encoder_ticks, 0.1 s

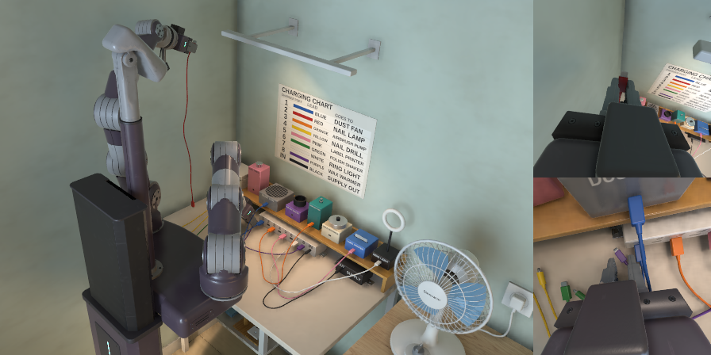R joints -46 63 -7 96 -82 24 123, 495 136 23, 55 -1 -83, -1 -100 1, 22. L joints 28 -19 -5 86 12 53 -19, 379 319 674, 87 28 -42, 26 -96 -10, 15. Torso joints 661. Base. Camera -642 -956 1154, 64 57 -51, 69 -73 4
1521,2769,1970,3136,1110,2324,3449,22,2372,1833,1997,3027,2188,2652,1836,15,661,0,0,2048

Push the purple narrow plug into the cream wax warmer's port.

1524,2778,1972,3127,1103,2322,3453,22,2372,1833,1997,3027,2187,2652,1836,0,661,0,0,2048
